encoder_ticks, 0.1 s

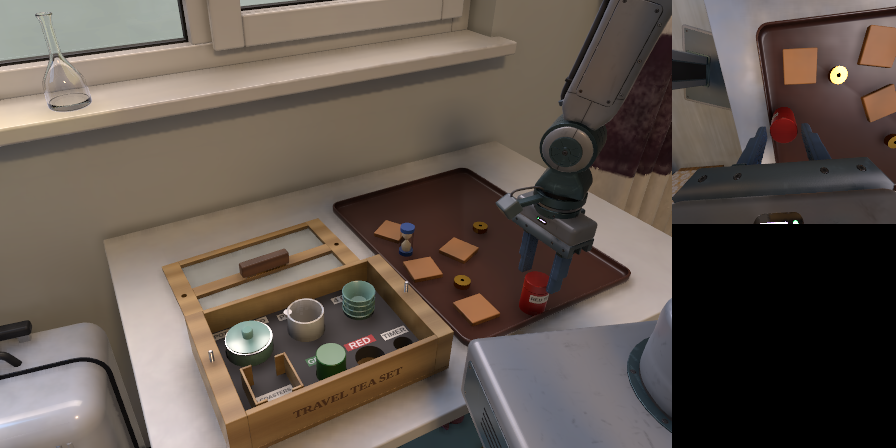R joints 10 30 16 143 -45 12 -61, 366 25 74, 0 0 -100, 94 33 0, 49. Torso joints 532. Base. Camera -236 413 594, 83 -10 -55, -12 -99 -1
2163,2387,2234,3671,1538,2181,1354,49,532,0,0,2048

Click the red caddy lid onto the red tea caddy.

2186,2377,2259,3671,1552,2196,1339,49,532,0,0,2048
